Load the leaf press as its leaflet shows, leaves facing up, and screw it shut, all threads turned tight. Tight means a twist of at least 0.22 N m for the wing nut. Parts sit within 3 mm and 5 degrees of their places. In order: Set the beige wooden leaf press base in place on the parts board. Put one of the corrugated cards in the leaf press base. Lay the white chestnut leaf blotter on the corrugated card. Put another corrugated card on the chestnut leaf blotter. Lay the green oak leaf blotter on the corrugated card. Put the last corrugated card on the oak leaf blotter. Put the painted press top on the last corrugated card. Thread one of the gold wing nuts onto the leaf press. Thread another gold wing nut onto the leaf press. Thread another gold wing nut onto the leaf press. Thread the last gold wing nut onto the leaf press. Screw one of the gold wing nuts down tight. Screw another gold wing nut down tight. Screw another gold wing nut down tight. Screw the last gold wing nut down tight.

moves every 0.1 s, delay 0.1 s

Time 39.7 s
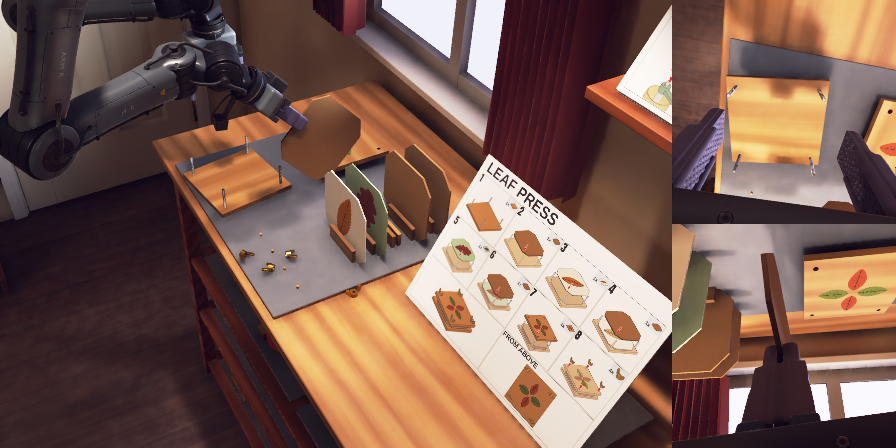C541 R481710561565570530454504589003e384664482 L437710592500600500588500547094e349670605

R456507497541520494500
R453510498542516496500
R450513499543512499500
R451519502542508503500
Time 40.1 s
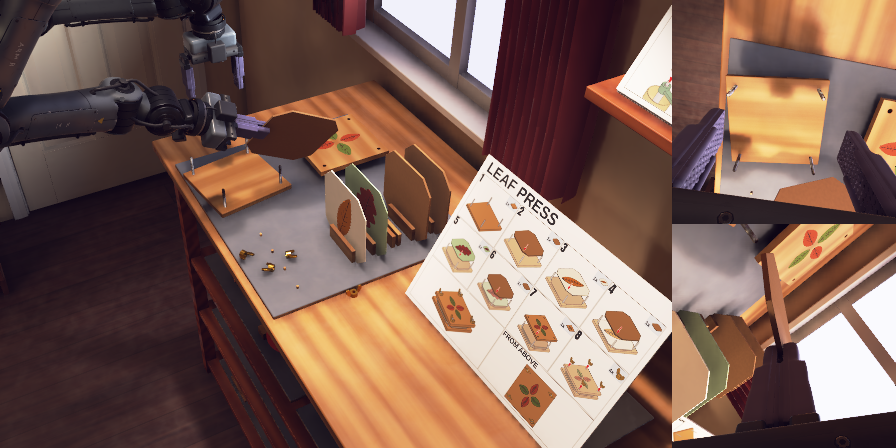C541 R462713559581542541483451585003e365653475 L437710592500600500588500547094e349670605

R454523505541505506500
R460525508538503509500
R466525509533501512500
R475524510526500512500
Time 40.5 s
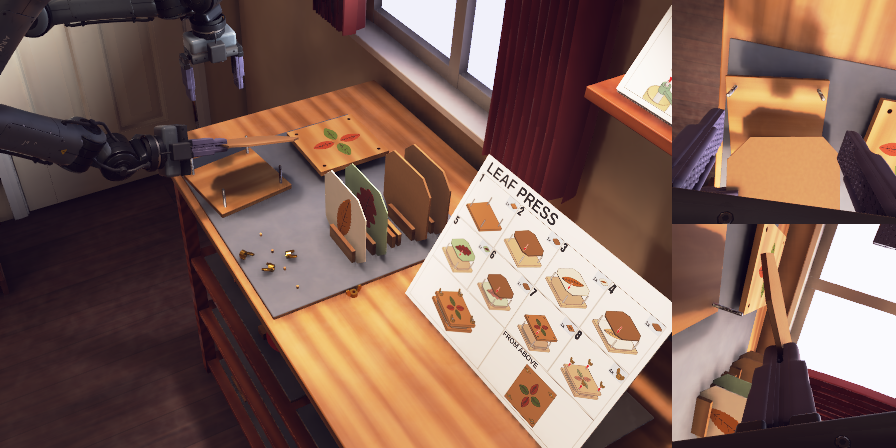C541 R442722560583521552496410542003e360649477 L437710592500600500588500547094e349670605

R483522509519500511500
R491516507512500508500
R496510505507499505500
hold
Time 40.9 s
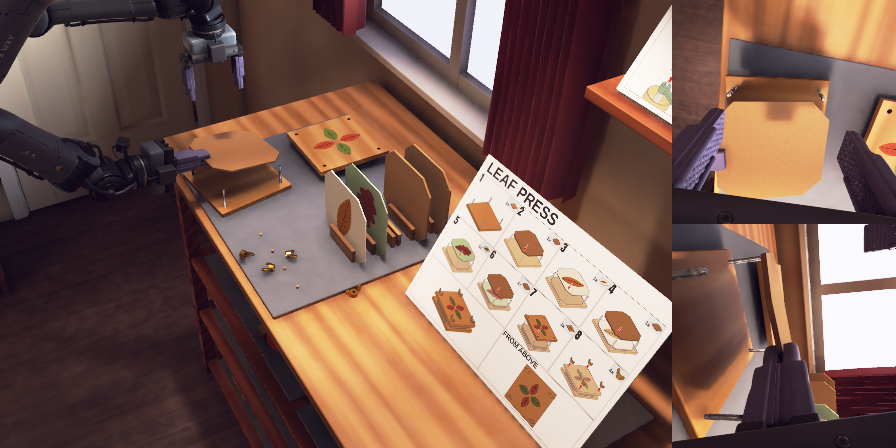C541 R434731564580517557511401513003e361652483 L437710592500600500588500547094e349670605

R500501500
R500500500500500500500
hold
hold
R501502501
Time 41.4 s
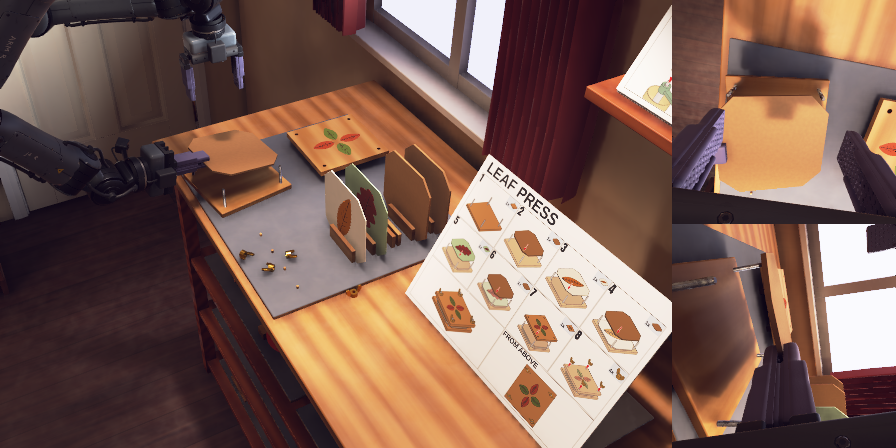C541 R433732565580517558513401510003e362652483 L437710592500600500588500547094e349670605

R501504501
R501508501
R501513501500501500500
R502517501
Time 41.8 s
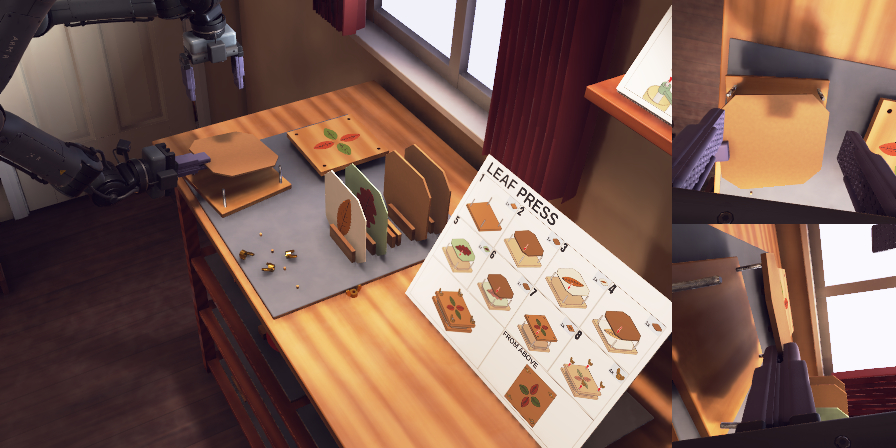C541 R434735565580517558513401510003e364654486 L437710592500600500588500547094e349670605

R501519501
R500520500
R500518500
R500513500
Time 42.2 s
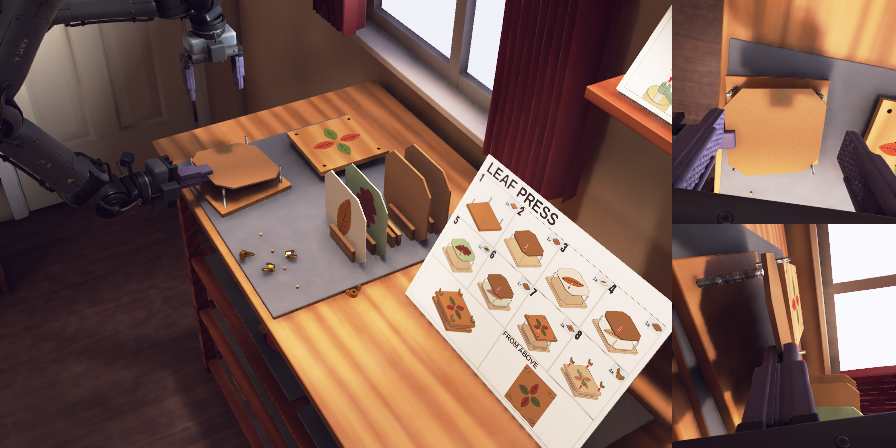C541 R434743565580516558513401510003e369658491 L437710592500600500588500547094e349670605

R500508500500500500519
R500504500
hold
R500500500
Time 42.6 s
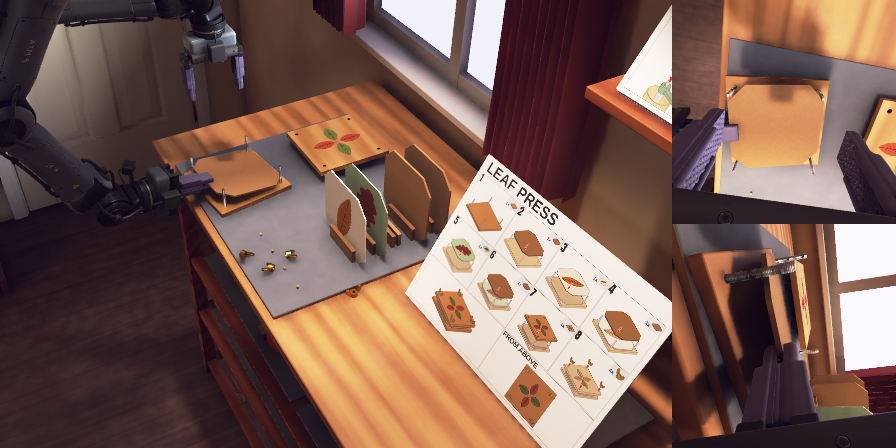C541 R434746565580516558513401510003e370659492 L437710592500600500588500547094e349670605

hold
hold
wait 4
R500500499
hold
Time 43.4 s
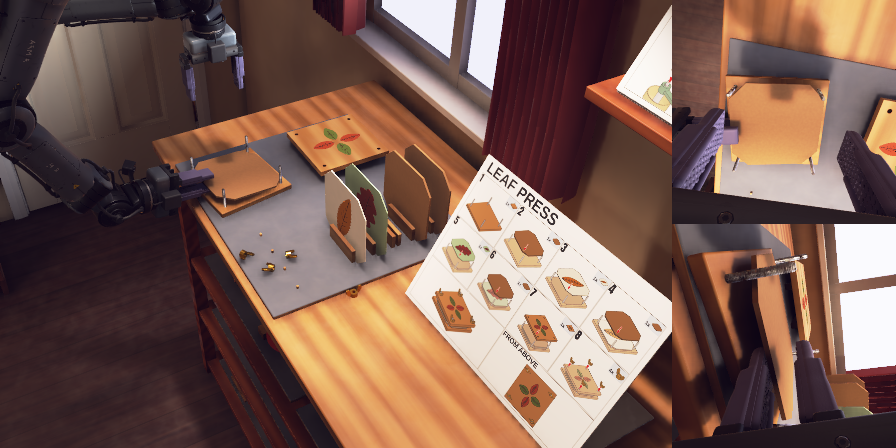C541 R434746565580516558513401510022e370659492 L437710592500600500588500547094e349670605

hold
hold
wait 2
R501500501496500505500
R501500501493500510500
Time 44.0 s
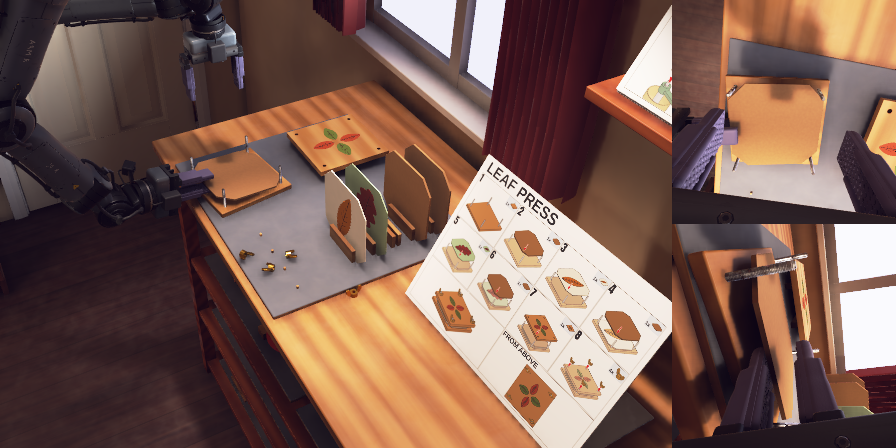C541 R434747565580518557514402511022e370659492 L437710592500600500588500547094e349670605

R500500500490500514500
R499501499489500515500
R496500497492500511500
R492500494496500506500
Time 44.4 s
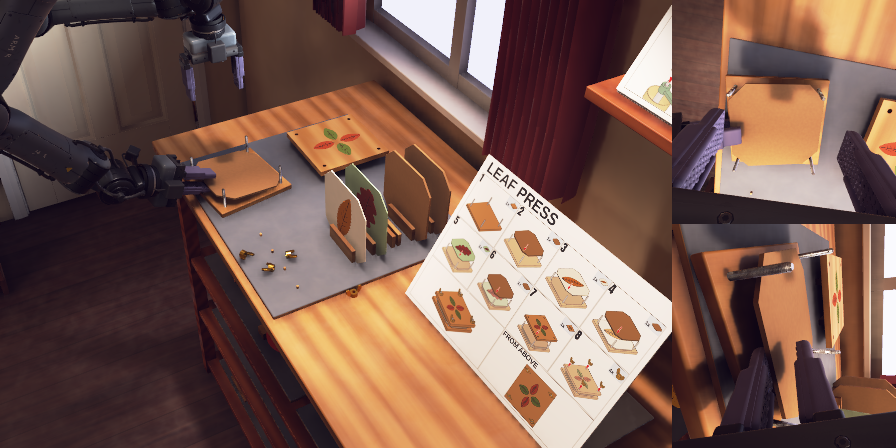C541 R434747565574541553533409524022e363654488 L437710592500600500588500547094e349670605

R489500492e496495492
R489498491
R492490492498500499500
R495481493495499497500
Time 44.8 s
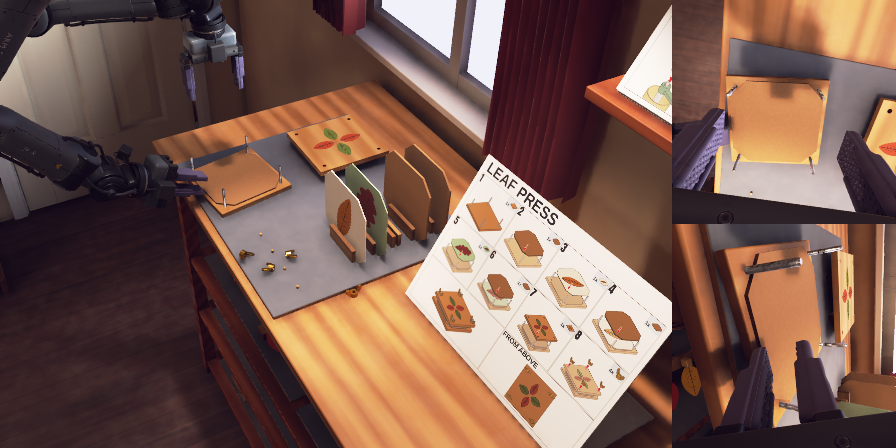C541 R430746561573545552536411527022e360651485 L437710592500600500588500547094e349670605

R500474493490497493500
R506470492483495490510
R514468492475492489500
R522469491469490490500
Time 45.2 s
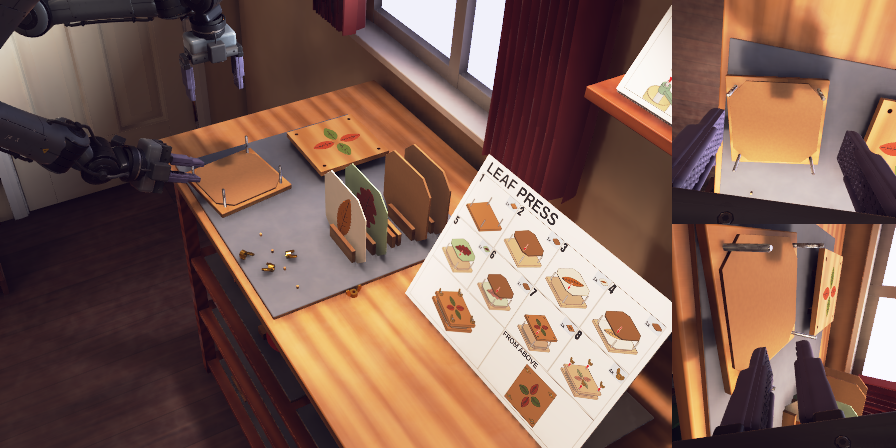C541 R431734558575547547524415547022e355645480 L437710592500600500588500547094e349670605

R532472490466489493500
R541476490465487497500
R552478490465485500500
R558478491466482503500
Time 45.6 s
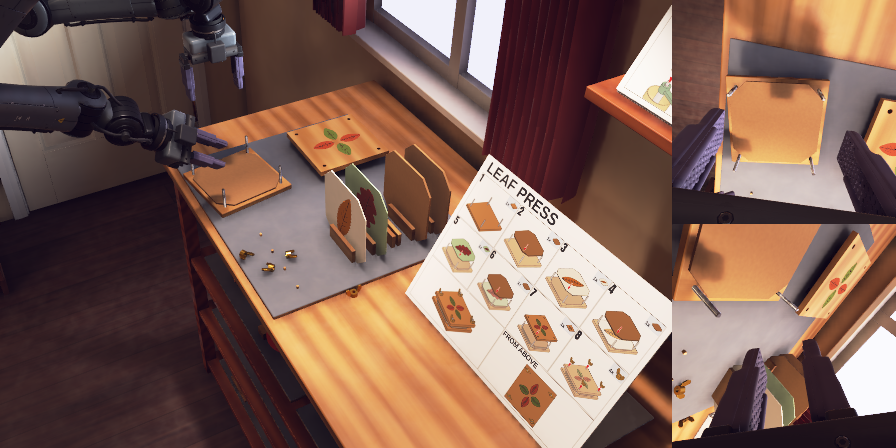C541 R450721553570564531502455589032e357647477 L437710592500600500588500547094e349670605

R561478491468479505500
R562478491469476506500
R559479492472473507500e562539519
R555481495474471508500e580537512
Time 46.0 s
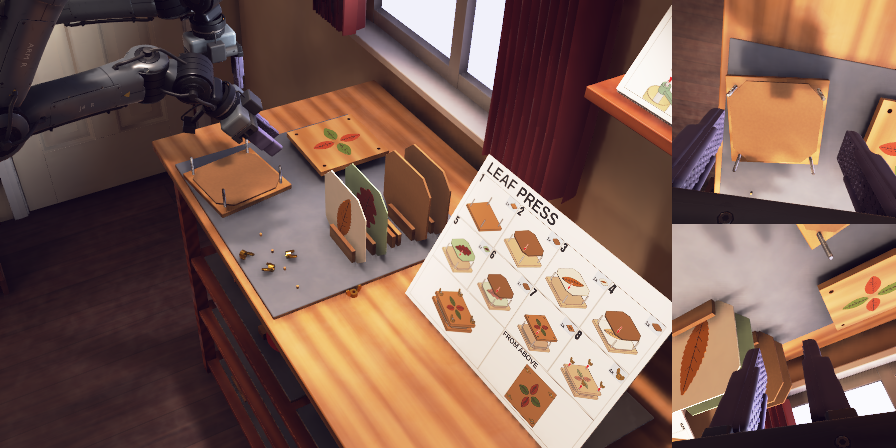C541 R473712550558579521474493596032e370658483 L437710592500600500588500547094e349670605

R554486495476468509500
R552491494477465510500
R544497488478462510500
R533502483480460511500
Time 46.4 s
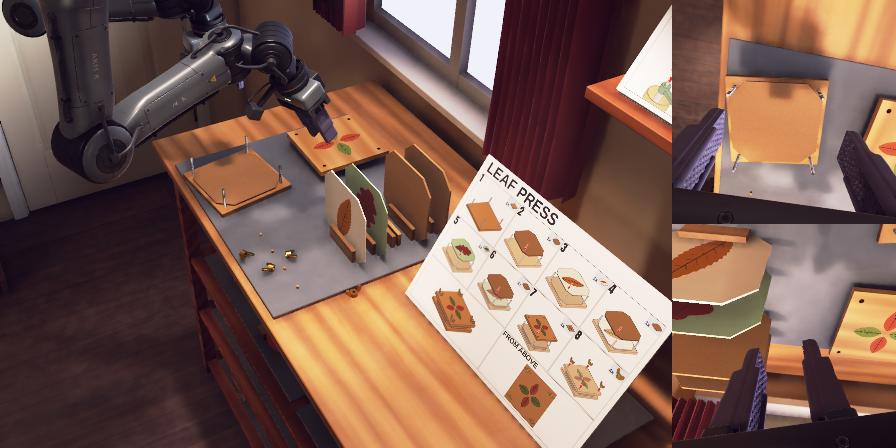C541 R497707547538591514430518569032e406670486 L437710592500600500588500547094e349670605

R519507478483458512500
R511508472485456512500
R502508467488456511500
R496506466490457510500e504500503
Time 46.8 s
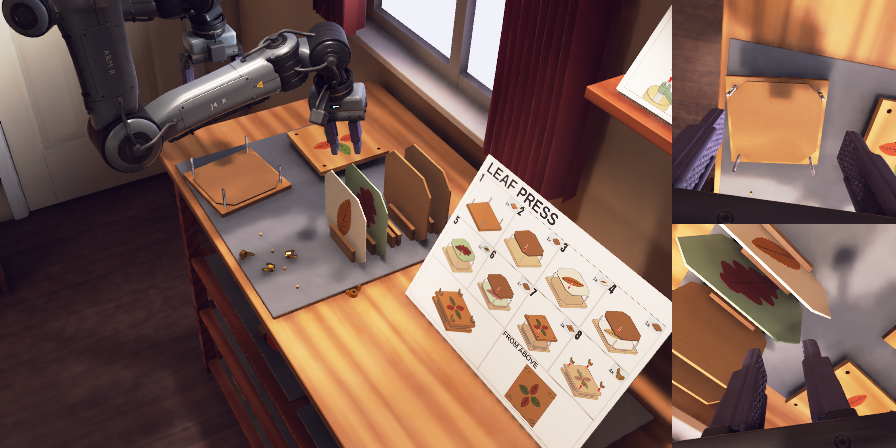C541 R504709537514599507401513507032e417671495 L437710592500600500588500547094e349670605

R494504470493463508500
R497502475495471506500
R499501484497482503500
R501501491498491501500
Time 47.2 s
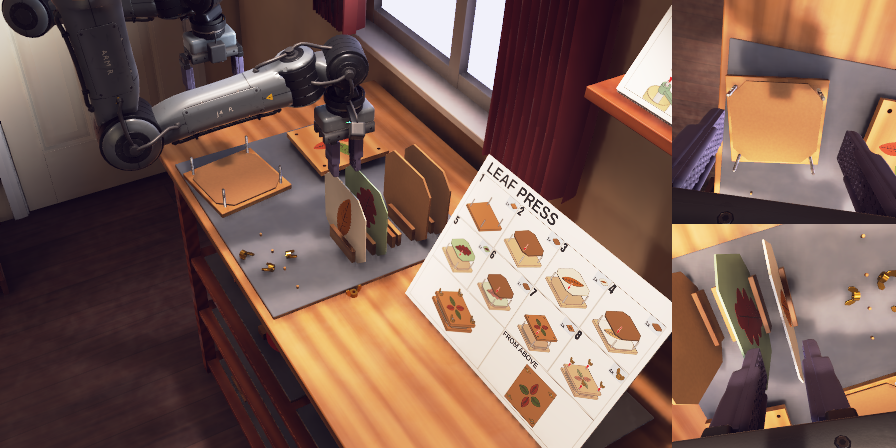C541 R503711525501600501410501457032e418671496 L437710592500600500588500547094e349670605

R501501496
R501500499500499500500
hold
hold
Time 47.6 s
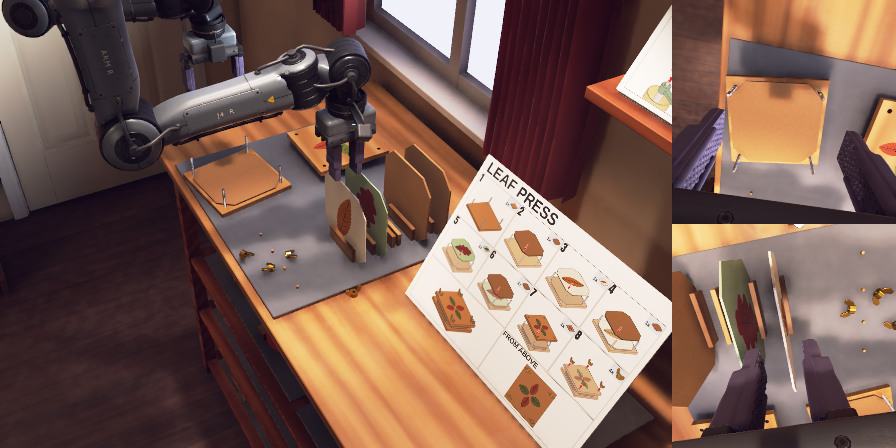C541 R503711523500600500412500452032e418671496 L437710592500600500588500547094e349670605

R500504500
R499509500
R499516500
R499520500500501500500
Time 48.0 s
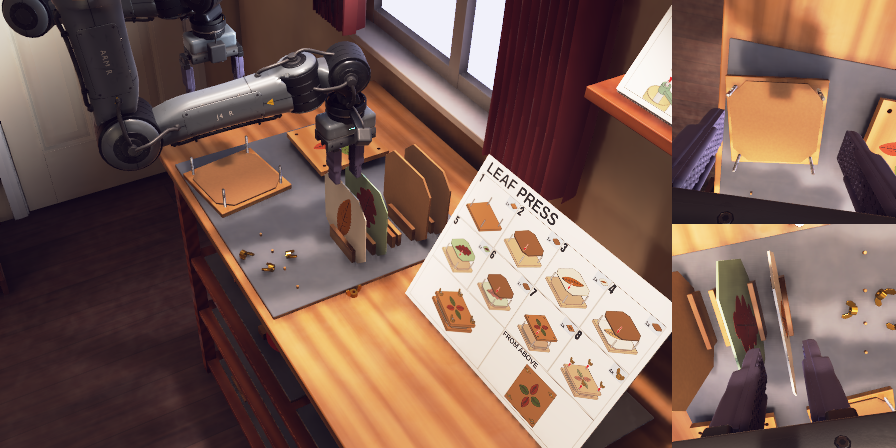C541 R503714523500600500412500452032e417671496 L437710592500600500588500547094e349670605

R499518500
R500512499
R500505499
R500501500
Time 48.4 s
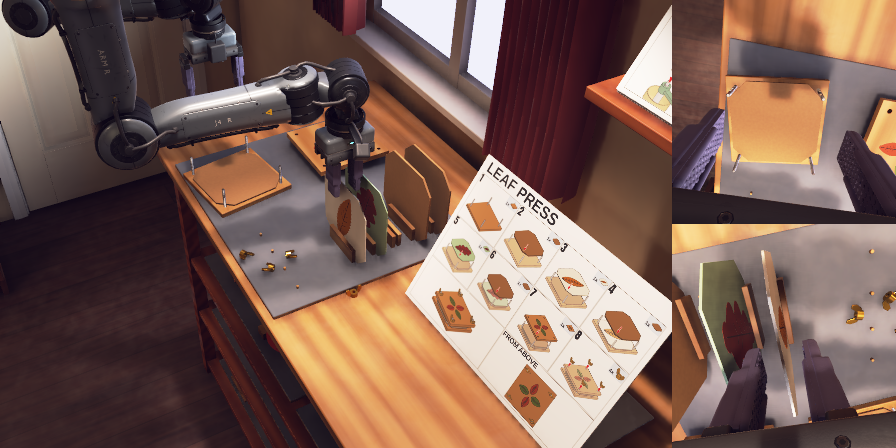C541 R503720523500600500412500453032e416671497 L437710592500600500588500547094e349670605

hold
R500500500500500500468
hold
hold
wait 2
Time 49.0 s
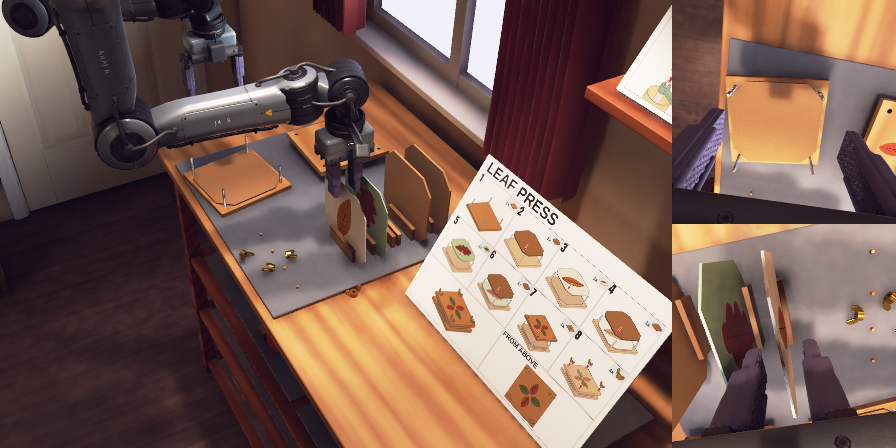C541 R503720523500600500412500453029e416671497 L437710592500600500588500547094e349670605

hold
hold
hold
hold
hold
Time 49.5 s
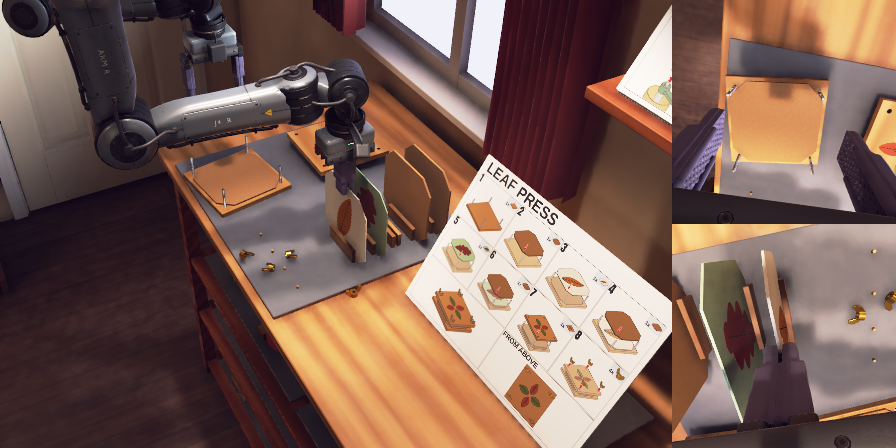C541 R503720523501600500412501453002e416671497 L437710592500600500588500547094e349670605

R499495500
R499489500
R497482504
R494477511
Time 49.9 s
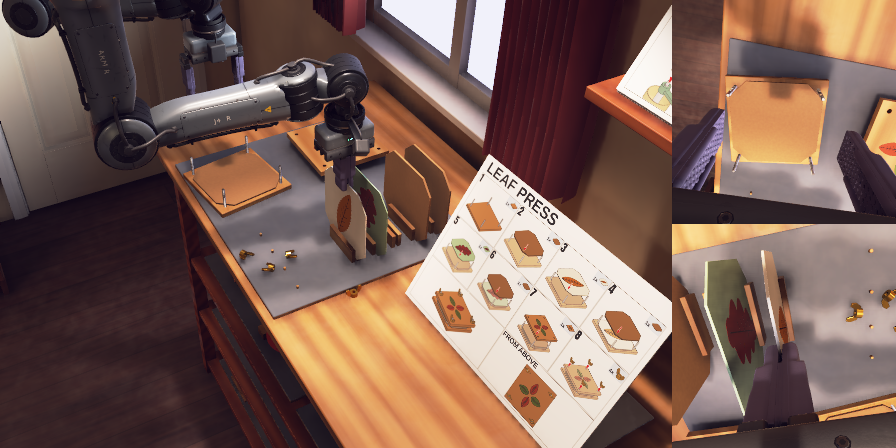C541 R503717523501600500412501453002e416671497 L437710592500600500588500547094e349670605

R488476521
R483479531
R481487537
R480494540e504500499
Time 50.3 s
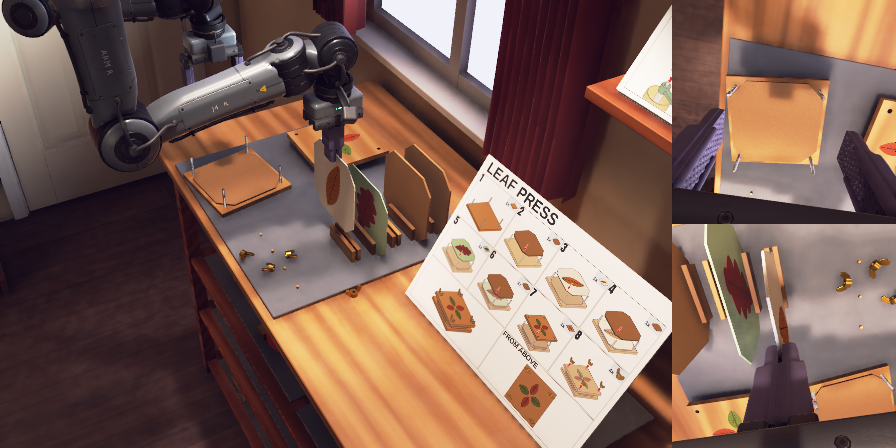C541 R497708534501600500412500453002e417671496 L437710592500600500588500547094e349670605

R478498542e504500501
R478499541e504500504
R479499538501503499500e503499504
R481499534502507498500e502499501
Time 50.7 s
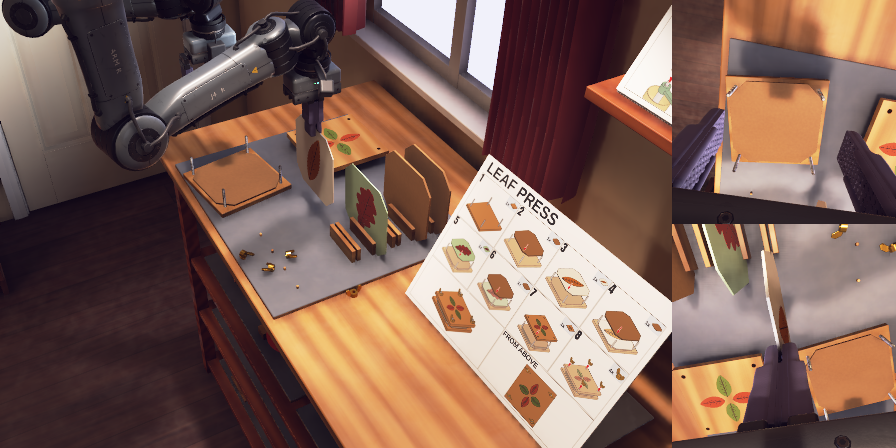C541 R487707552501600499412500453002e418671496 L437710592500600500588500547094e349670605

R486499524504512496500e500500494
R491499514506517493500
R493500506509523491500
R494501502513528489500
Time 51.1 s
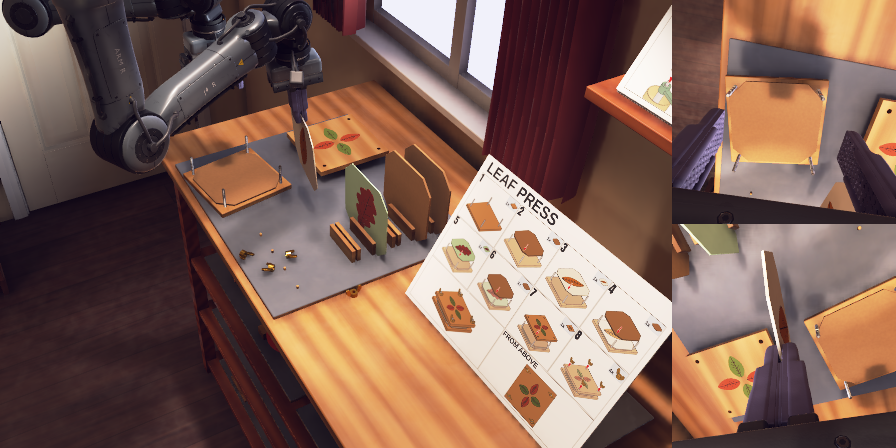C541 R482706561510599505404511474002e419671493 L437710592500600500588500547094e349670605

R492502500517532488500
R490503500521533488500
R486504503525531490500
R482505505528529492500
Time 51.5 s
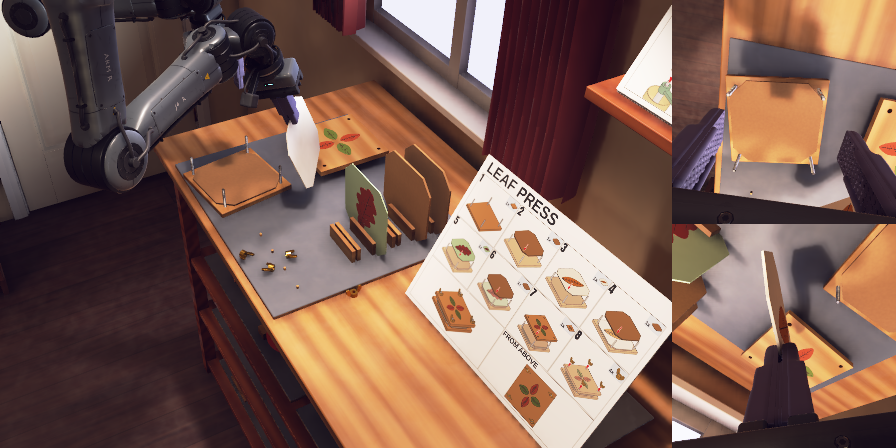C541 R478707561533592522407527526002e414668477 L437710592500600500588500547094e349670605

R478505507530528495500e420485499
R475505508533527496500e426478497
R473505509535526498500e441475491
R469505509537524501500
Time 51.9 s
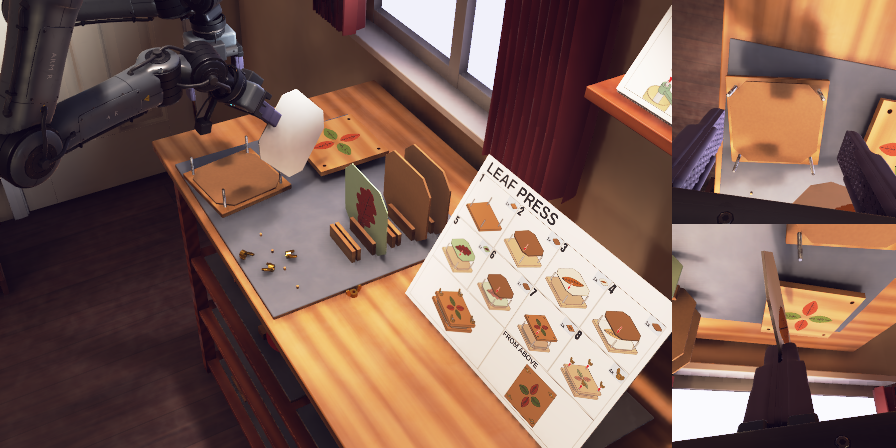C541 R468709565553573543431509571002e384662473 L437710592500600500588500547094e349670605

R466505508540522503500
R463507507542521505500
R462510503542519507500
R463513499542517509500
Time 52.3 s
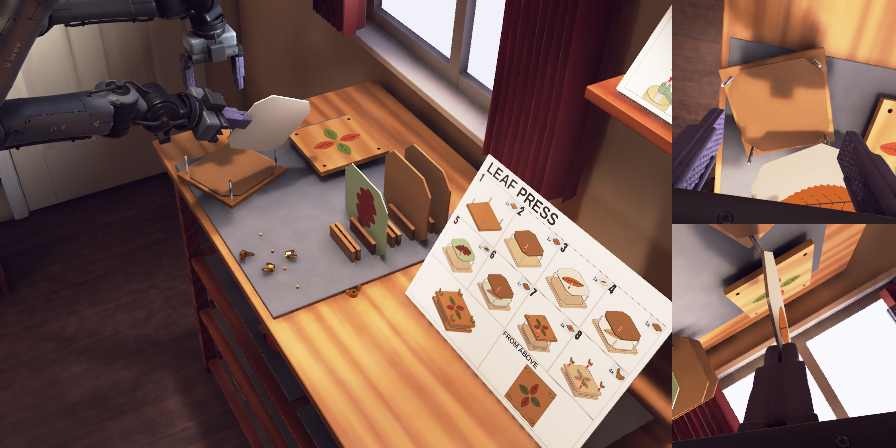C541 R453712567568545558459458581002e367652470 L437710592500600500588500547094e349670605

R467518496541516512500
R471522496539515514500
R476524497536513514500
R481524497532511514500
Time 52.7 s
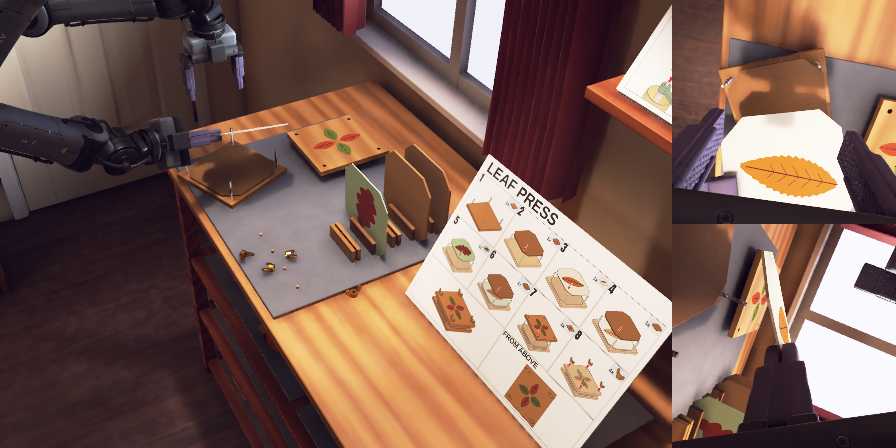C541 R439720566576522561488413547002e359648475 L437710592500600500588500547094e349670605

R487523499525508514500
R492521500518506512500
R497516500512504508500
R499510501507502505500
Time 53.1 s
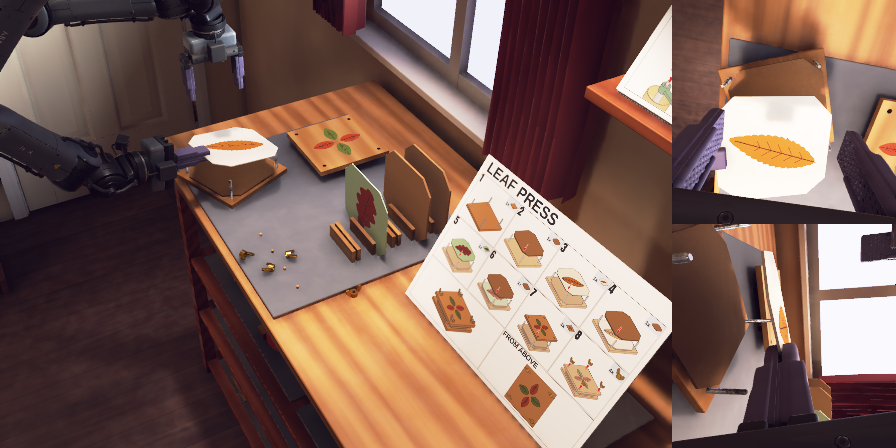C541 R434730565580517558510402514002e358650485 L437710592500600500588500547094e349670605

R500505501503501502500
hold
hold
hold
R500502502500495500500
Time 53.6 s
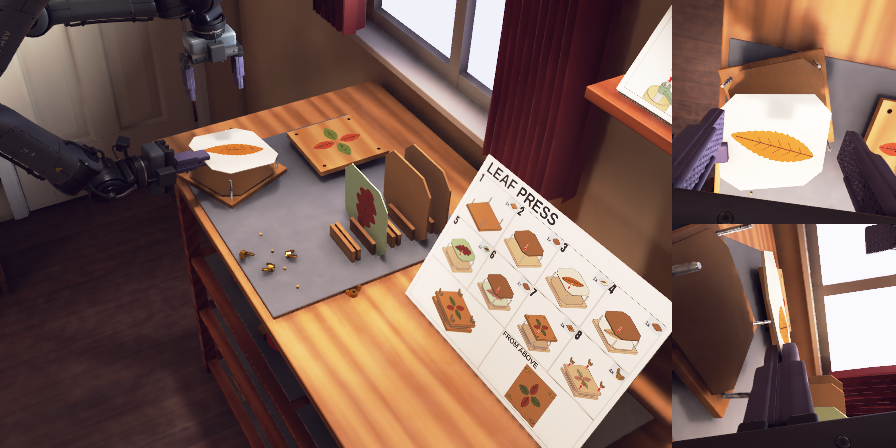C541 R434732565580516558513401510002e359651488 L437710592500600500588500547094e349670605

R500505505500490500500
R502508507500486500500
R501512510500483500500
R501516507500487500500
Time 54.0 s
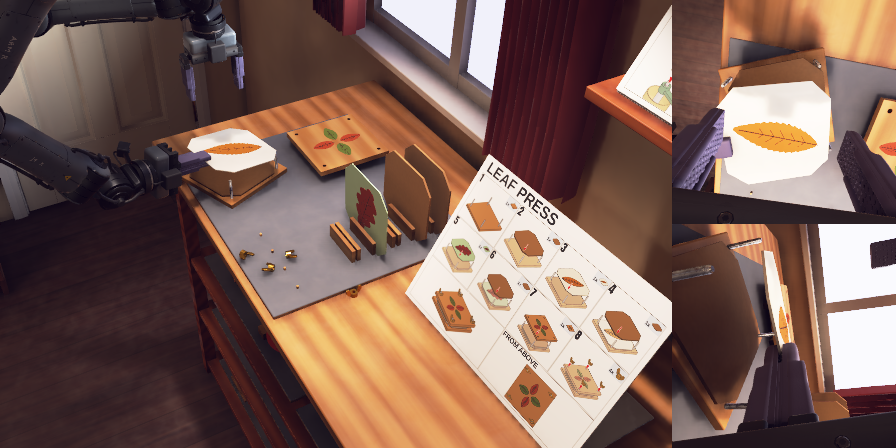C541 R434734567572516567512401511002e364654482 L437710592500600500588500547094e349670605

R500518503500494500500
R499519502
R500518500
R501513500
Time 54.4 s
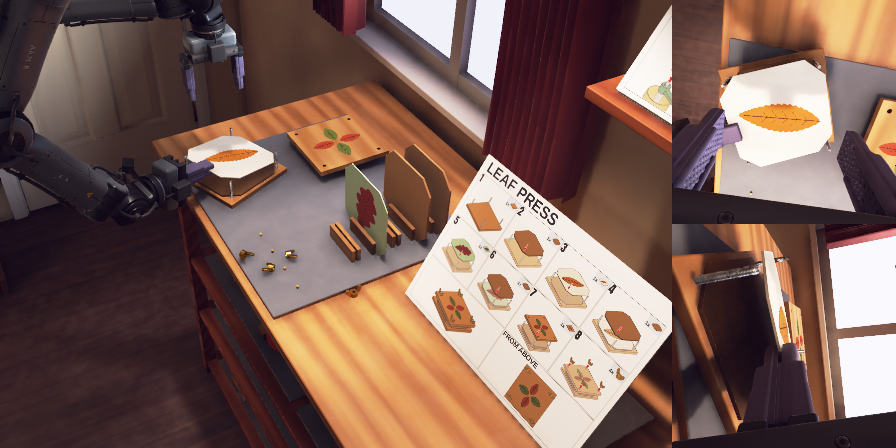C541 R434742569563516576510401512002e374659481 L437710592500600500588500547094e349670605

R500507500500500501521
R499503500
hold
hold
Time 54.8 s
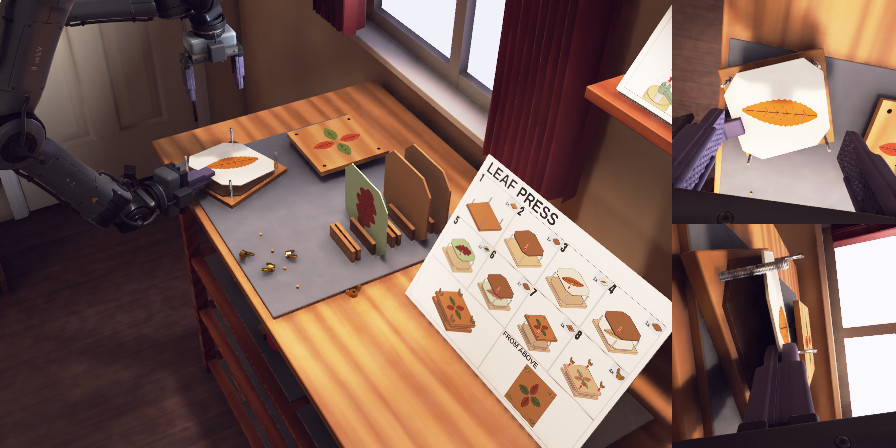C541 R434746569563517576511401512002e376661483 L437710592500600500588500547094e349670605

hold
hold
hold
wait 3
R501501501495500503500
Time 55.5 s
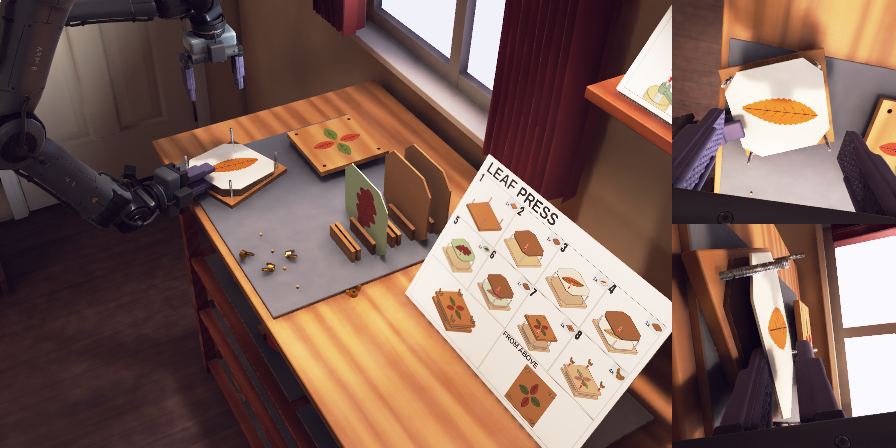C541 R434746569563517576511401512023e376661483 L437710592500600500588500547094e349670605

R501501501490500507500
R500500501487500511500
R500500500486500513500
R497500496490500509500
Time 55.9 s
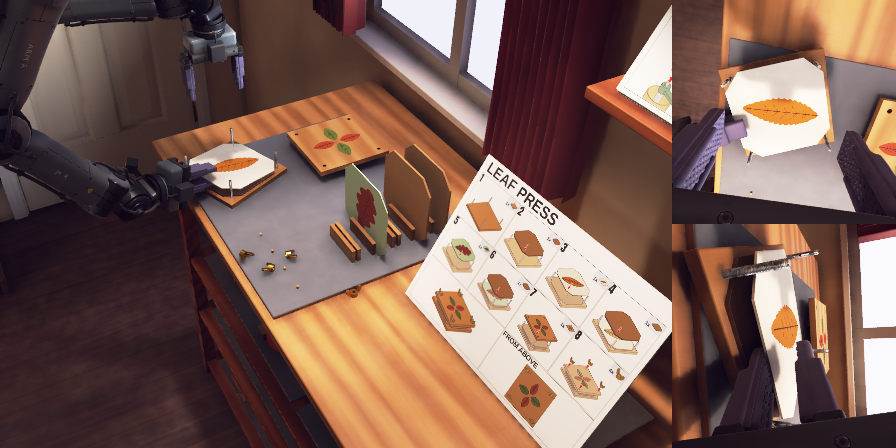C541 R434746570561532573520405525023e370658482 L437710592500600500588500547094e349670605

R493500492495500504500
R491500489
R491498489
R494490490498500499500
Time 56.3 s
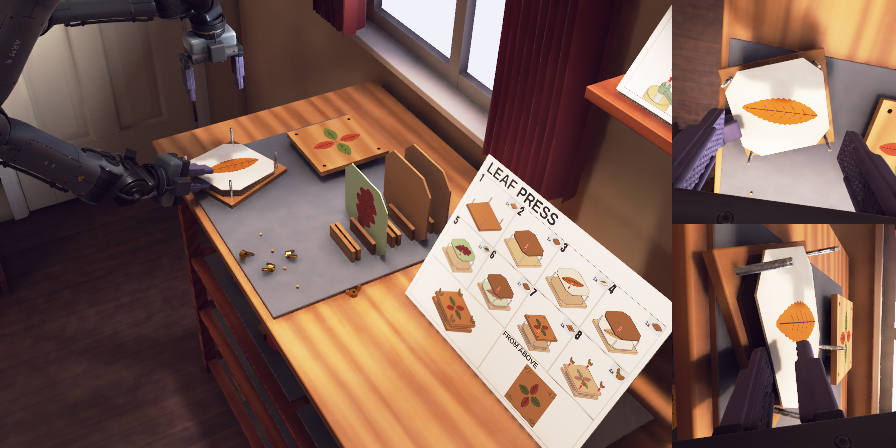C541 R431746566557544569529410534023e365653478 L437710592500600500588500547094e349670605

R498482491496500496500
R504475491491499491500
R511471491484497486510
R523470491477495484500
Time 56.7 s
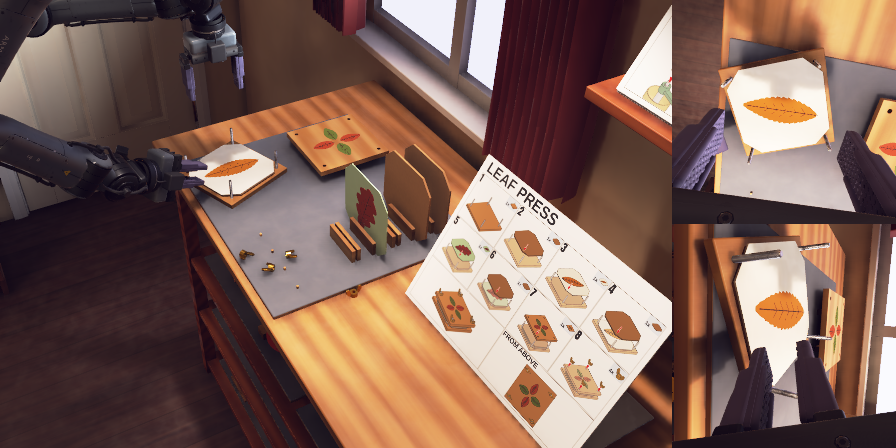C541 R431739562560546566522412541023e361649475 L437710592500600500588500547094e349670605

R534470490471493484500
R548473490468492487500
R558477491467491492500
R571478495467488495500e532530513
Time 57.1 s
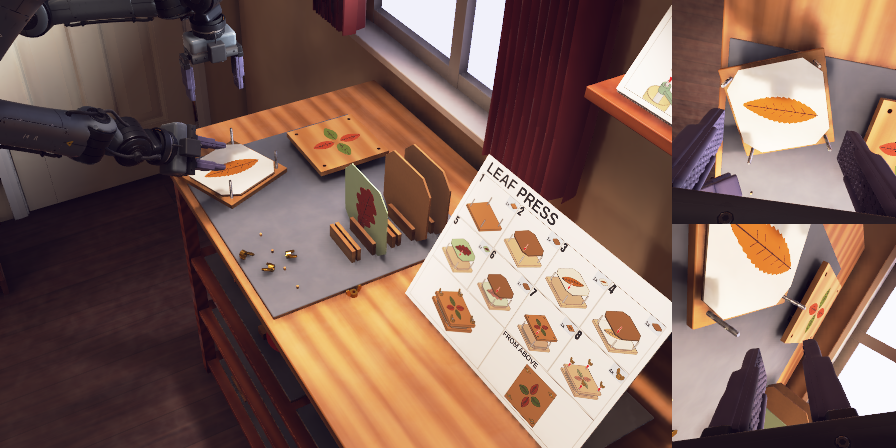C541 R445726558565556551498434575033e359647473 L437710592500600500588500547094e349670605

R578479498467486498500e549539520
R582478499468483501500e565542525
R581478501471479504500e581539524
R580478503473476505500e590530523
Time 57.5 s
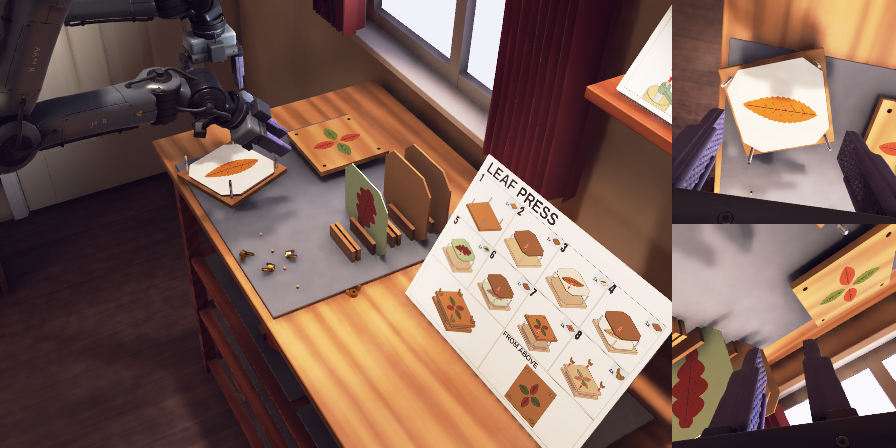C541 R479717557559574533476477594033e380662480 L437710592500600500588500547094e349670605

R578480503473473505500e588518531
R574485504475470507500
R568490504478467508500
R555495500480464508500
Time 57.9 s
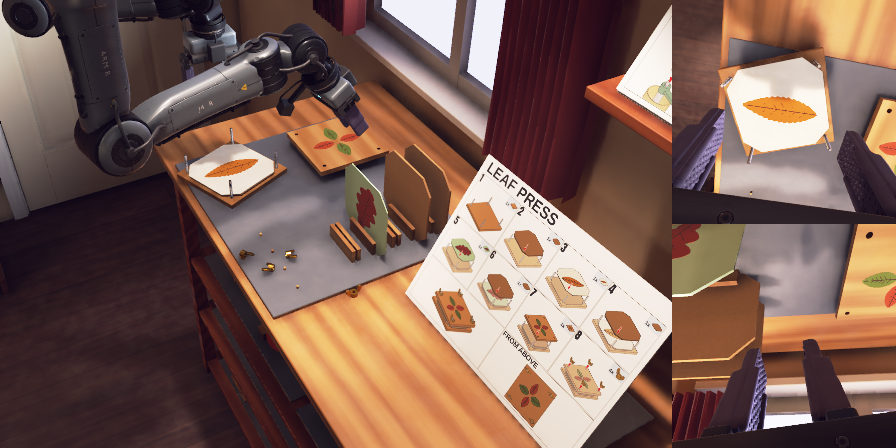C541 R513708558542589520440510579033e417671495 L437710592500600500588500547094e349670605

R543501493482462509500
R528505484484460510500
R515507479486459510500
R504507473488458509500
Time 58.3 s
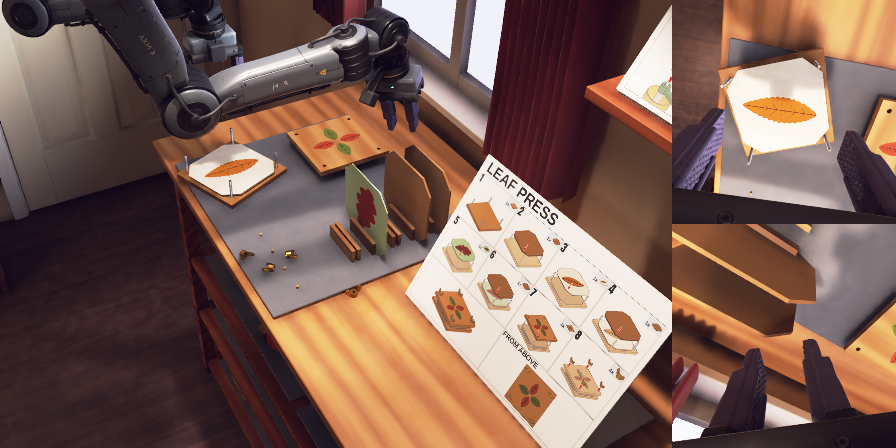C541 R533708554517598511403514521033e444664513 L437710592500600500588500547094e349670605

R497505469490459508500
R495503473493466506500
R496502479495473505500
R499501486497483503500
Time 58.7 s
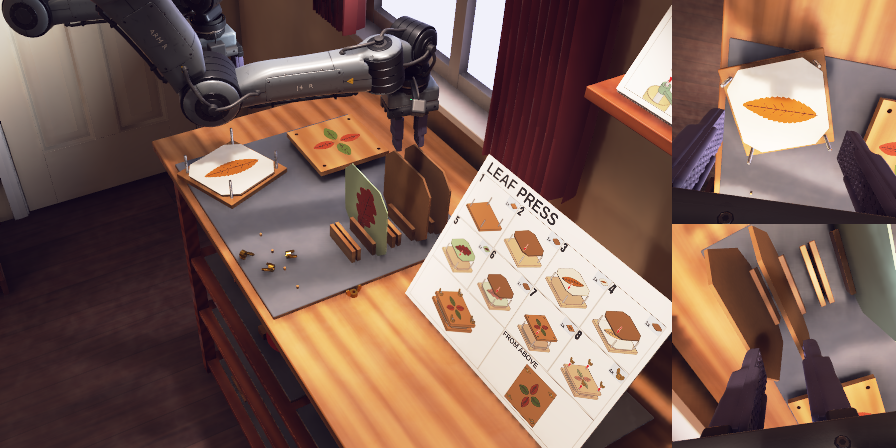C541 R533710544503600503405504469033e448662514 L437710592500600500588500547094e349670605

R501501491498492501500
R501501496499497500500
hold
hold
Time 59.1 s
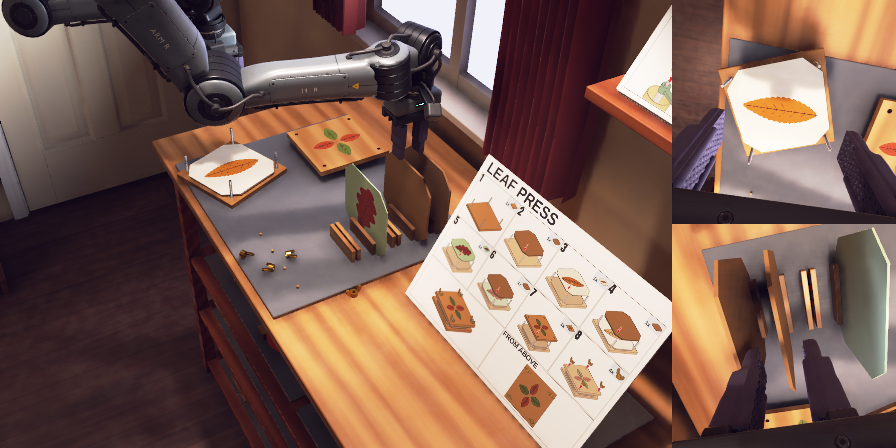C541 R533711539500600500412500453033e450661513 L437710592500600500588500547094e349670605

hold
R500503500
R500508500
R501516499
R501521499
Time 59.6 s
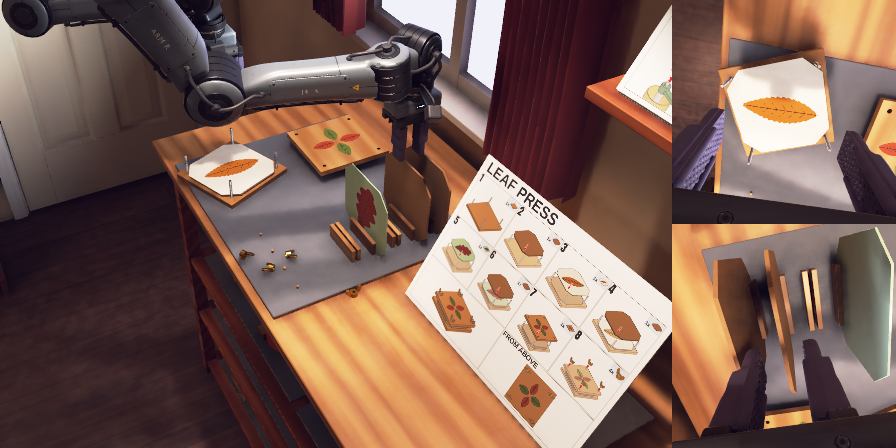C541 R533713539500600500412500453033e450661513 L437710592500600500588500547094e349670605

R501517499
R501511500500500500500
R501505500
hold
